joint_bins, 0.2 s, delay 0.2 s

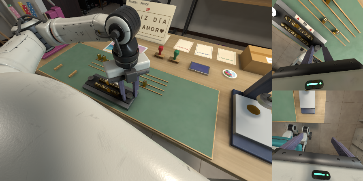R joints 170 70 -125 117 -49 115 -131, 270 -336 1039, 0 0 -100, 0 -100 0, 128. L joints 76 57 -68 134 -88 103 -48, 323 210 812, 0 0 -100, 83 -56 0, 36. Torso joints 217. Base. Head 35 53. Camera 131 43 1177, 49 35 -80, 58 -82 0

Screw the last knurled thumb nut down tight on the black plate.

128 128 128 128 128 128 128 255 132 127 131 127 134 132 129 72 128 128 128 128 128 128
